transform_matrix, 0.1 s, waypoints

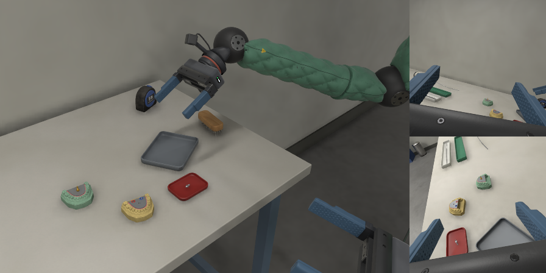R 850 -5 165, 58 65 -49, 71 -70 -9, 110. L 581 441 245, 92 -27 30, -26 -96 -5, 110. Camera 676 803 629, 10 -82 -56, -99 -13 2
right matrix: 0.400 0.711 0.578 0.850 0.292 -0.697 0.655 -0.005 0.869 -0.093 -0.487 0.165; gripper: 0.110
left matrix: -0.306 -0.263 0.915 0.581 0.030 -0.963 -0.266 0.441 0.952 -0.054 0.303 0.245; gripper: 0.110

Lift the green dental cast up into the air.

right matrix: 0.374 0.707 0.600 0.889 0.285 -0.703 0.651 0.029 0.882 -0.072 -0.465 0.155
left matrix: -0.352 -0.219 0.910 0.590 0.102 -0.975 -0.196 0.436 0.930 0.024 0.366 0.251
